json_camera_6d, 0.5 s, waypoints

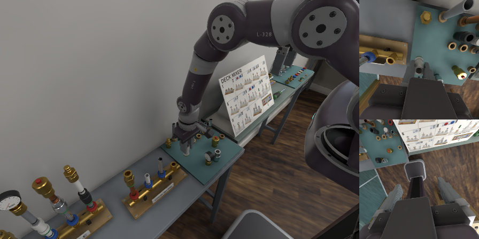R 370 -191 678, -1 76 65, 72 -45 53, 94. L 28 112 758, -1 75 66, 73 -45 52, 24. Base. Camera 677, 1 -76 -65
{"right": {"position": [0.370, -0.191, 0.678], "rotation": [-0.691, -0.475, 0.545, 0.723, -0.446, 0.528], "gripper": 0.094}, "left": {"position": [0.028, 0.112, 0.758], "rotation": [-0.687, -0.486, 0.541, 0.727, -0.447, 0.522], "gripper": 0.024}, "base": [0.000, 0.000, 0.000]}

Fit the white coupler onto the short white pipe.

{"right": {"position": [0.370, -0.191, 0.678], "rotation": [-0.691, -0.476, 0.544, 0.723, -0.446, 0.528], "gripper": 0.094}, "left": {"position": [-0.016, 0.067, 0.654], "rotation": [-0.688, -0.480, 0.544, 0.725, -0.447, 0.523], "gripper": 0.000}, "base": [0.001, 0.001, -0.001]}
